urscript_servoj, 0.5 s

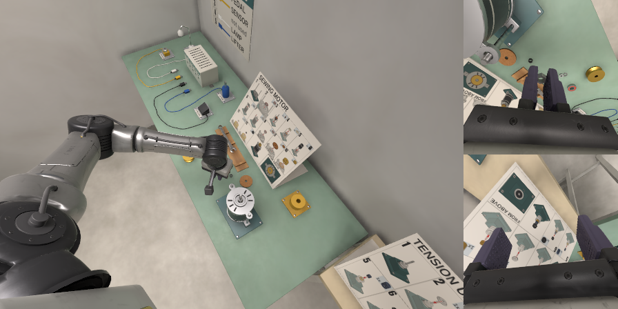R joints -22 46 25 118 52 -94 138, 326 -512 1109, 18 1 -98, -71 69 -13, 94. L joints 29 55 -60 107 52 -78 70, 401 311 998, 0 1 -100, -38 93 1, 12. Torso joints 600. Base. Head 45 61. Camera 206 46 1731, 34 34 -88, 71 -71 0
servoj([-0.3800, 0.8058, 0.4357, 2.0539, 0.9022, -1.6416, 2.4065]) # right
rq_move(0) # right
servoj([0.5119, 0.9574, -1.0550, 1.8735, 0.9124, -1.3613, 1.2177]) # left
rq_move(222) # left
set_torso([0.600])
set_base([0.000, 0.000, 0.0000])
set_head([0.7867, 1.0658])

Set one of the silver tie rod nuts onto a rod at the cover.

servoj([0.4457, 0.8324, -0.8755, 1.9604, 0.8623, -1.5883, 2.1497]) # left
rq_move(254) # left
set_base([0.000, 0.000, 0.0002])
